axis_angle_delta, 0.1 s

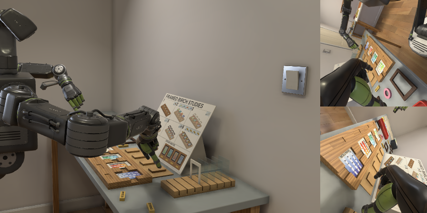R 475 -208 82, 45 2 -90, -2 100 1, 53, tips 15 0 125, 15 93 126, 6 44 74, -10 40 66, -22 39 59. L 318 333 172, 44 -3 -90, 8 100 1, 64, tips 15 7 124, 15 -100 125, 6 -44 75, -10 -40 66, -22 -39 59. Base. Camera 19 -1223 461, 42 89 -16, 91 -42 3

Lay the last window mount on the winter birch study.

right position: 1.5 -3.1 0.4; rotation: 0.00 -1.00 0.00 9.5; gripper: 5.3; thumb: 0.0 0.0 0.0; index: 0.0 0.0 0.0; middle: 0.0 0.0 0.0; ring: 0.0 0.0 0.0; little: 0.0 0.0 0.0
left position: 0.0 0.0 0.0; gripper: 6.3; thumb: 0.0 0.0 0.0; middle: 0.0 0.0 0.0; ring: 0.0 0.0 0.0; little: 0.0 0.0 0.0
base: 0.0 0.0 0.0
